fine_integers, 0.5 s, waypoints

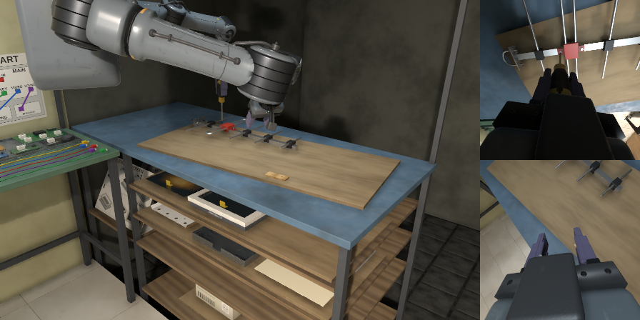R 501 91 211, 0 71 -71, 100 0 0, 50. L 535 635 197, 0 0 -100, 22 -97 0, 33. Base. Camera 66 -1032 568, 29 88 -38, 95 -32 0
50123,9114,21147,-17624,-17582,-7348,5035,53499,63475,19718,31196,3533,-48,3268,0,0,0

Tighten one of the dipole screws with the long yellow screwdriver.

50094,9117,21144,-17648,-17561,-7351,5035,53402,63471,19161,26575,16732,-33,2315,-5,10,0
